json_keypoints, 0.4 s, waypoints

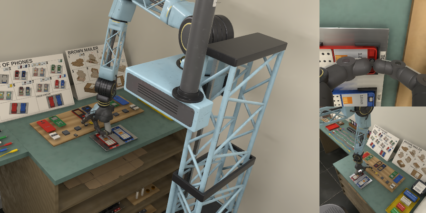R 584 -11 23, 7 -1 -100, 100 -5 7, 1, tips 0 -14 158, 30 118 163, 0 10 160, -30 118 162. Camera -554 894 1022, 57 -67 -49, -70 -70 13
{"arm": {"points": [575.7, -10.3, 142.4, 573.4, -10.5, 21.9, 594.7, -11.5, 23.4], "thumb": [0.0, -14.2, 157.5], "index": [30.3, 117.8, 162.8], "middle": [0.0, 10.5, 160.0], "ring": [-30.3, 117.8, 162.1]}}

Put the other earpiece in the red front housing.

{"arm": {"points": [575.7, -10.3, 142.3, 570.6, -10.3, 21.7, 597.5, -11.6, 23.6], "thumb": [0.0, -16.5, 157.5], "index": [30.3, 119.8, 160.8], "middle": [0.0, 13.2, 160.0], "ring": [-30.3, 119.8, 160.1]}}
